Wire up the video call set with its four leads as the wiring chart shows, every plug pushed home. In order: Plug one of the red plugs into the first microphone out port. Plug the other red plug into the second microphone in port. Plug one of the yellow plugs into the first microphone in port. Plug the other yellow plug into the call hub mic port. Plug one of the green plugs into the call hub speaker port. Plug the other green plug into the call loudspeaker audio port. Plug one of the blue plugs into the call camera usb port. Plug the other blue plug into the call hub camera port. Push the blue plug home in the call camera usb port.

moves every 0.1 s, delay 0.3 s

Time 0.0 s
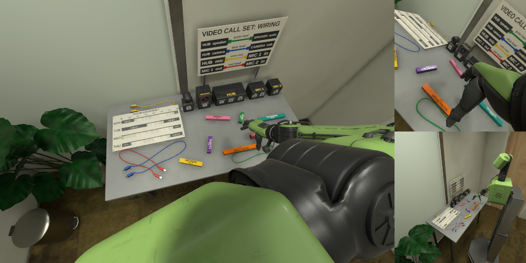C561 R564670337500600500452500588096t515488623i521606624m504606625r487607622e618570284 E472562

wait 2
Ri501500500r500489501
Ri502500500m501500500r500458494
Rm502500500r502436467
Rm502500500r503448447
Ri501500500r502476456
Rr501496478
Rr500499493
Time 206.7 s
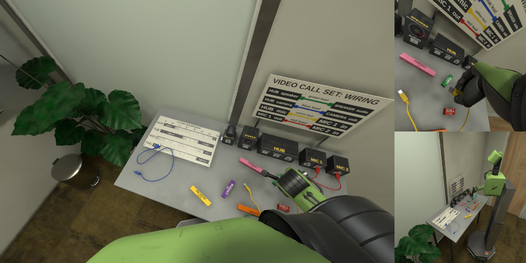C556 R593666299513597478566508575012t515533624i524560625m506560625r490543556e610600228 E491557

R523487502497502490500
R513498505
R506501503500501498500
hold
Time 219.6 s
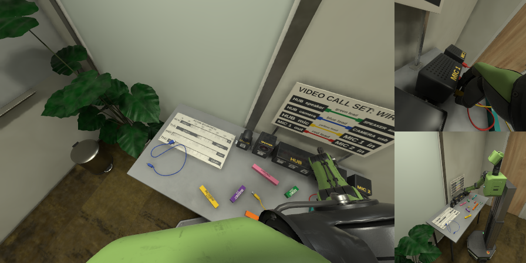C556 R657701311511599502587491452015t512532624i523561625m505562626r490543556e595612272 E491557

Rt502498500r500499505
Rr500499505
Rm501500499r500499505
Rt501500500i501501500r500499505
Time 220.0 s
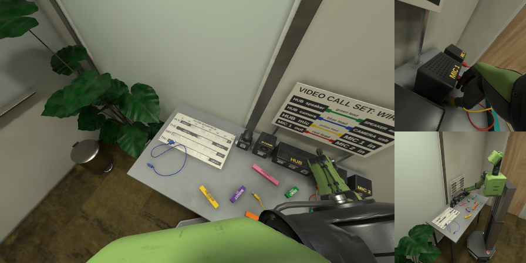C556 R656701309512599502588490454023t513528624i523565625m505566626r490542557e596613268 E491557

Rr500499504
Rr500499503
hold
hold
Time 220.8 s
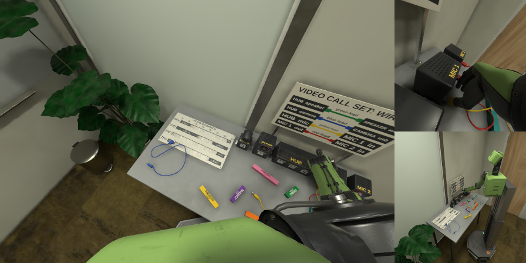C556 R656701309512599502588490454023t515528624i524566625m506566625r490540566e596613268 E491557

hold
hold
Rt500504500i500496500m500497500
Rt500505500m500496500
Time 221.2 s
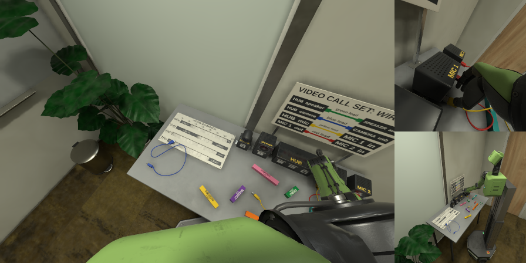C556 R656701308513599501588490454023t515528624i524566625m506566625r490540566e596613267 E491557

Ri500495500m500496500
R500500500t500504500i500495500m500496500
Rt500504500i500495500m500496500
Rt500504500i500495500m500496500
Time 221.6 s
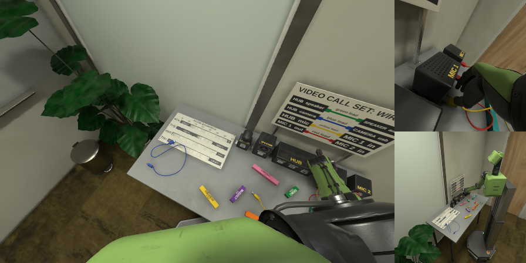C556 R656701308513599501588490454016t515532624i524562625m506563625r490540566e596613267 E491557

Rt500504500i500495500m500496500
Rt500504500i500495500m500496500
Rt500504500i500495500m500495500
Rt500504500i499496500m500495500
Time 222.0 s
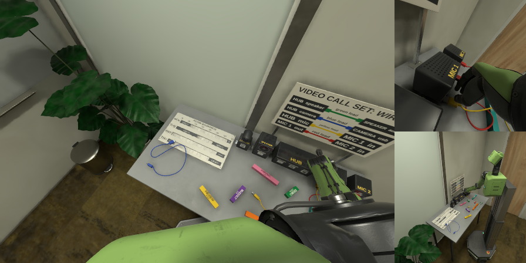C556 R656701308512599501588490454007t515536624i524557625m506559625r490540566e596613267 E491557

Rt500505500m500495500
Rt500504499i499497499m500499499
Rt501511497i499494498m499496498r500501498
Rt501511496m499495498r500500497
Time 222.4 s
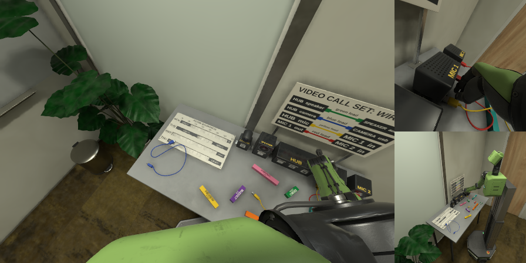C556 R656701308512599501588490454000t515541625i524551626m506552625r490540566e596613267 E491557

Rt501504499i499498499m500498500
Ri499498499r500500497
Rr500500497
R496493500497500500500t500502499i500499499m500500499r500500498
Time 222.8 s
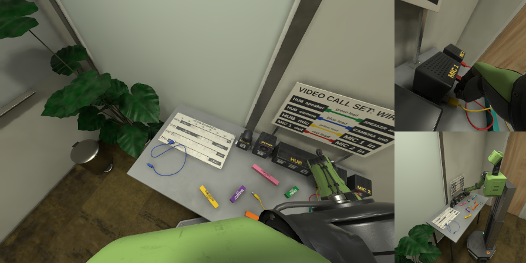C556 R656701308512599501588490454000t515543624i524550626m506551625r490540563e596613267 E491557

R489482499490499500500t500494500i501506500m500507500r500500502
R483474497486497500500t500486500i501514501m500514500r500500505
R479472494485496501500t500484501i501515501m500516501r500500505
R475471493485495501500t500488500i499512500
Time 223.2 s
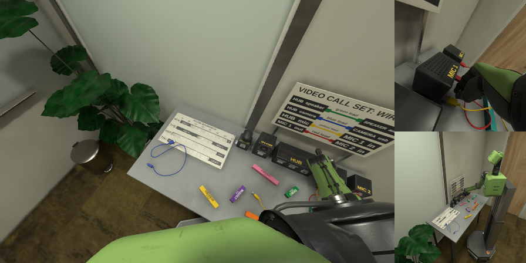C556 R654698308513599495588486455000t515542624i524552625m506553625r490540561e597613266 E491557

R472471493485494502500m500505500
R469472492486492503500
R467474491487491504500
R466476489488490505500
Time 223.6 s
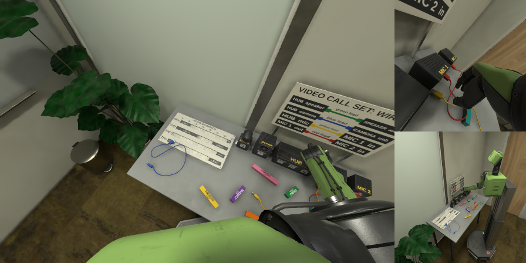C556 R644685304513596475592479466026t515526624i524567626m506568626r490540566e599613259 E491557

R466478489489489505500
R474483492492491505500
R487493497
R497499500
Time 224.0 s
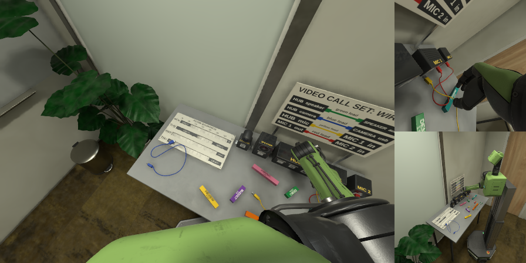C556 R629674299513591461597480484027t515526624i524568625m506568625r490540566e601612252 E491557

hold
hold
B500500495
R499500499 B500500481
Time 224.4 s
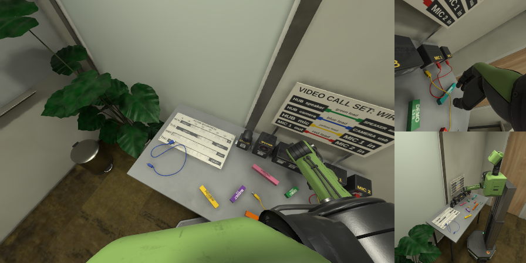C556 R626672298512590458598481488027t515526624i524568625m506568625r490540566e601612250 E491557

B500500463
R501501498500500500500 B500500449
B500500446
B500500453
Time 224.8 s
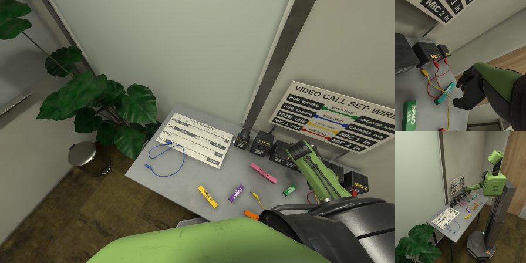C557 R626672298512590458598481488027t515526624i524568625m506568625r490540566e601612250 E491557

B500500468
B500500486
R498499502
hold
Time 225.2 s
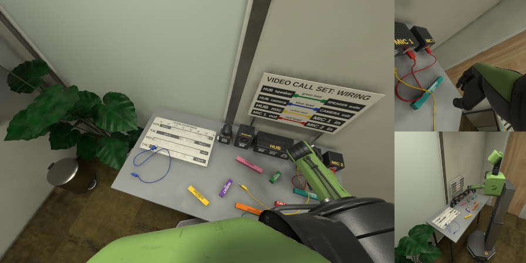C556 R626672298512590458598481488027t515526624i524568625m506568625r490540566e601612251 E491557

hold
hold
hold
R500502500
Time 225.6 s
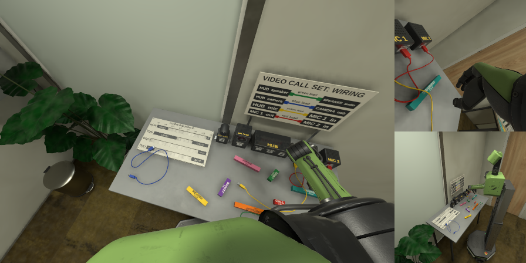C556 R626672298512590458598481488027t515526624i524568625m506568625r490540566e601612250 E491557

R499509500e500509500
R499517500e500518500
R500523501e499523500
R500527501e498524501
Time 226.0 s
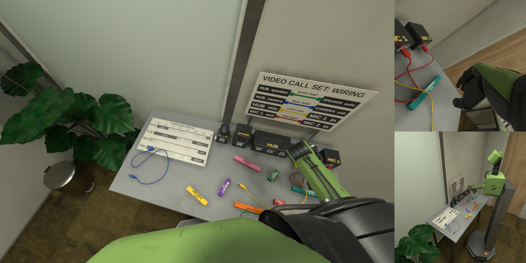C556 R626673298512590458598481488027t515526624i524568625m506568625r490540566e601612250 E491557

R499527500e498524500
R499525500e499523500
R499522501e500522500
R500519501e501521500
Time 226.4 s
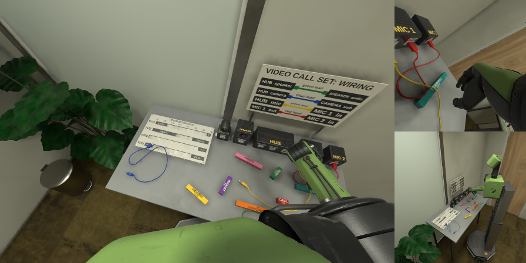C556 R626674298511590458598482488027t515526624i524568625m506568625r490540566e600612250 E491557

R500513501e502517500
Re501507500
hold
hold
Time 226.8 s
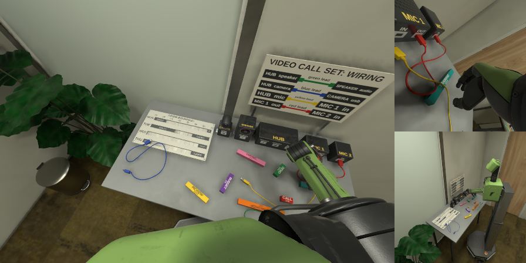C556 R626672298512590458598481488027t515526624i524568625m506568625r490540566e601612250 E491557

hold
hold
R509495511505502497500
R518489522509504494500
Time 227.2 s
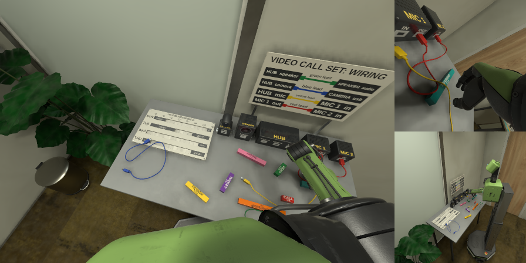C556 R626672299512590458598481488027t515526624i524568625m506568625r490540566e601612251 E491557

R522486527511504494500
R523488527512504494500
R523491526512504495500
R521495523512503496500
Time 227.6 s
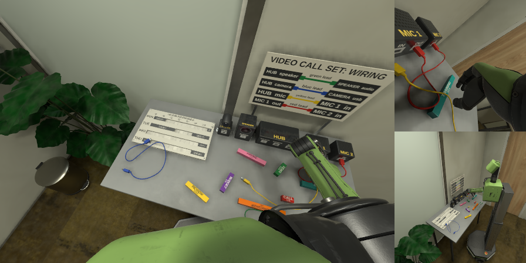C556 R632668306516593467596477482027t515526624i524568625m506568625r490540566e603610255 E491557

R514499516509502497500
R508501508506501499500
R503501503
R501500501
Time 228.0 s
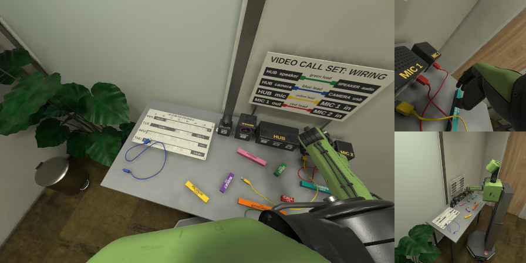C556 R641666317520596482593475473027t515526624i524568625m506568625r490540566e604608260 E491557

hold
hold
hold
hold
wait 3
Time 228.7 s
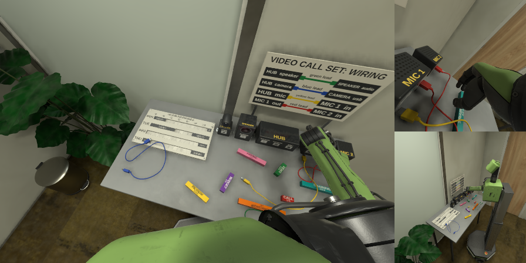C556 R642667318521597484593476472027t515526624i524568625m506568625r490540566e604608260 E491557

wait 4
R491506512502501504500
R482513526504502508500
R479519530505501510500
R481522527505499509500
R487519517504499506500
R494512508502500504500
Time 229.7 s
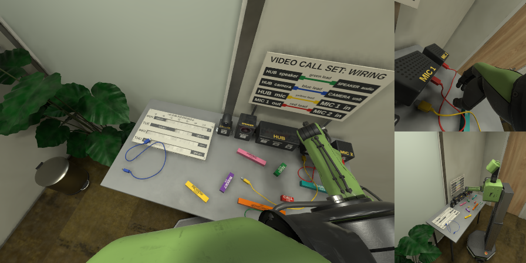C556 R636672326511599488594486470027t515526624i524568625m506568625r490540566e599611267 E491557

R498506502501500502500
R499502501
hold
hold
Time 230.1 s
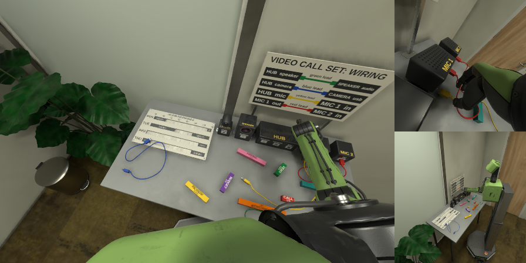C556 R632678331504600491595493470027t515526624i524568625m506568625r490540566e594613272 E491557

hold
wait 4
R500491500498502500500
R500482501496503499500
R500478502497502499500
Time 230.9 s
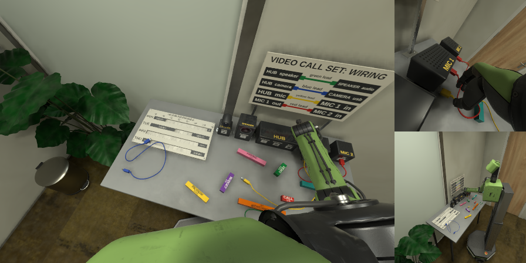C556 R632678331504600492595493470027t515526624i524568625m506568625r490540566e594613271 E491557

R500479501498501498500
R501483504
R502490508500500501500
R503498511500500502500
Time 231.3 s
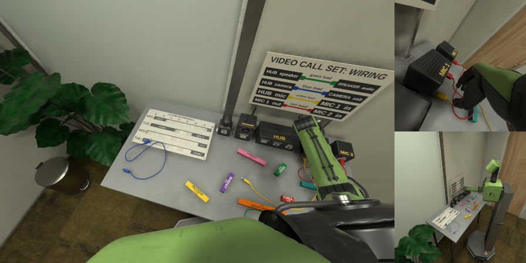C556 R632669332506599488594490468027t515526624i524568625m506568625r490540566e596611273 E491557

R502505511501500503500
R501507507
R500506502501500501500
R500504499
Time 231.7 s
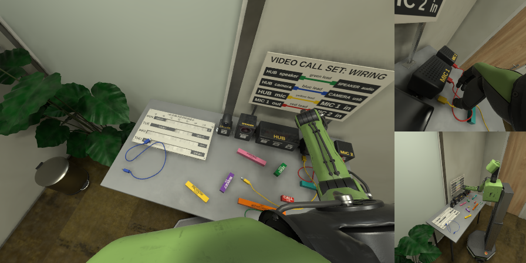C556 R633668336504599488594493467027t515526624i524568625m506568625r490540566e595610277 E491557

hold
hold
hold
hold
